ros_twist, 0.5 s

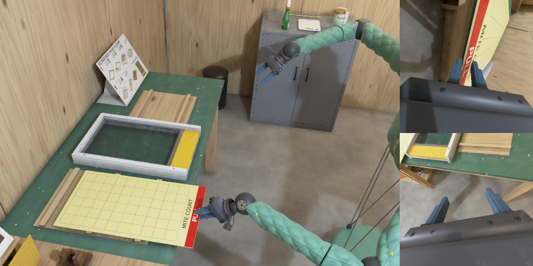R 782 -376 256, 65 29 -70, 41 -91 0, 80. L 952 406 27, 86 2 -50, 50 1 86, 21. Base. Camera 777 1387 1244, 14 -77 -62, -98 -19 2

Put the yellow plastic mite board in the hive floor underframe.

right_twist: {linear: {x: 0.000, y: 0.000, z: 0.000}, angular: {x: 0.00, y: 0.00, z: 0.00}}
right_gripper: {position: 0.080}
left_twist: {linear: {x: 0.009, y: -0.001, z: -0.005}, angular: {x: 0.01, y: -0.29, z: 0.00}}
left_gripper: {position: 0.021}
cmd_vel: {linear: {x: 0.000, y: 0.000}, angular: {z: 0.000}}
